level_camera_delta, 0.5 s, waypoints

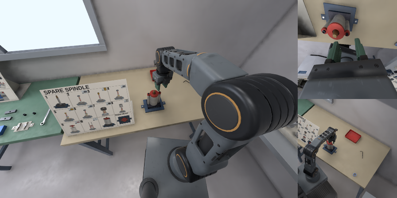R 72 428 403, 0 100 0, 88 0 48, 40. Base. Head 5 54. Camera 633, 0 81 59, 100 0 0

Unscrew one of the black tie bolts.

R498519504500500500477 B500500500
